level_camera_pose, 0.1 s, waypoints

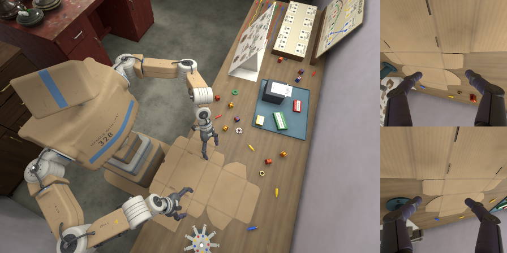R -36 895 57, 50 86 11, 29 -28 91, 89, tips 0 -53 146, 0 52 147. L 84 896 301, 22 86 -46, 54 28 80, 89, tips 0 53 146, 0 -53 147. Base. Camera 1785, -2 90 44, 100 3 0
R491724264550586511529472591089t500500500i500500500 L521724325522586454554528580089t500500500i500500500 B500500500

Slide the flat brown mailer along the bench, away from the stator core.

R492732264550586511529472591089 L522732325522586454554528579089
